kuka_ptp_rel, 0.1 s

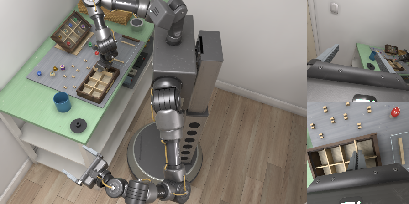R joints 102 8 -128 131 -73 -28 53, 433 -177 74, 36 -14 -92, -37 -93 0, 3. L joints -17 41 59 123 -64 17 -111, 419 473 285, 85 -52 -7, -52 -85 7, 110. Torso joints 753. Base. Camera 145 936 1401, -2 -56 -83, -100 -3 4

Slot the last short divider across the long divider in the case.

R: PTP_REL {A1 -0.18, A2 -0.02, A3 -0.05, A4 -0.16, A5 0.02, A6 -0.12, A7 -0.09}
R: GRIP(0.0)
